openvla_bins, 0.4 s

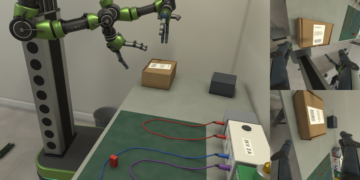R -1 -164 1102, 78 53 32, 61 -56 -56, 126, tips 0 -75 145, 12 74 147, -12 74 147. L 153 -293 1215, -13 99 -4, -26 -8 -96, 126, tips 0 75 146, 12 -74 146, -12 -74 146. Base. Camera 504, 2 -89 -45

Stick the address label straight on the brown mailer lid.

128 128 128 128 128 128 255 128 128 128 128 128 128 128 128 128 127 125 130 128 128 128 255 128 128 128 128 128 128 128 128 128 128 128 128
